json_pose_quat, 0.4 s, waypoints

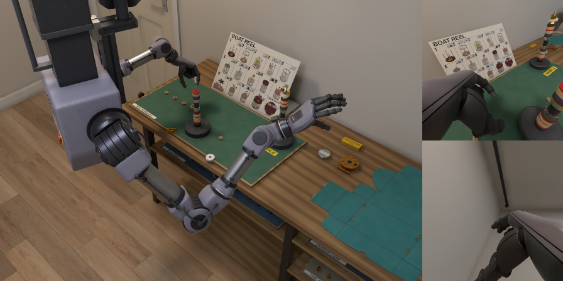R 684 -318 495, 92 -36 -18, 16 -9 98, 96, tips 15 -12 123, 26 105 124, 5 106 125, -16 106 122, -40 102 103. L 540 460 182, -4 -43 -90, -99 -7 8, 28, tips 15 -17 124, 23 -76 126, 5 -44 74, -11 -40 66, -27 -38 60. Base. Camera -134 -1170 1369, 32 68 -66, 90 -44 -1
{"right": {"position": [0.684, -0.318, 0.495], "rotation": [0.524, 0.640, 0.427, 0.366], "gripper": 0.096, "thumb": [0.015, -0.012, 0.123], "index": [0.026, 0.105, 0.124], "middle": [0.005, 0.106, 0.125], "ring": [-0.016, 0.106, 0.122], "little": [-0.040, 0.102, 0.103]}, "left": {"position": [0.540, 0.460, 0.182], "rotation": [0.178, 0.719, -0.658, 0.134], "gripper": 0.028, "thumb": [0.015, -0.017, 0.124], "index": [0.023, -0.076, 0.126], "middle": [0.005, -0.044, 0.074], "ring": [-0.011, -0.040, 0.066], "little": [-0.027, -0.038, 0.060]}, "base": [0.000, 0.000, 0.000]}

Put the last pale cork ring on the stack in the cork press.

{"left": {"position": [0.548, 0.509, 0.071], "rotation": [0.178, 0.768, -0.587, 0.184], "gripper": 0.029, "thumb": [0.015, -0.016, 0.124], "ring": [-0.012, -0.040, 0.066], "little": [-0.027, -0.038, 0.059]}}
